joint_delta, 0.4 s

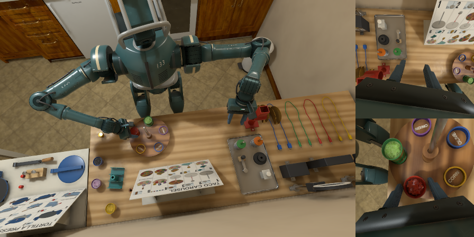R joints 92 61 -121 128 -89 48 -44, 302 -157 882, -10 41 -91, 97 25 0, 66. L joints 139 82 -114 116 -81 90 22, 406 370 1142, 33 -7 -94, -22 -98 0, 48. Torso joints 422. Base. Camera 660 87 1920, -36 3 -93, 12 99 -2

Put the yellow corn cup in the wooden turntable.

R537529535498558536501506 L500499500500500499500500 B500500500
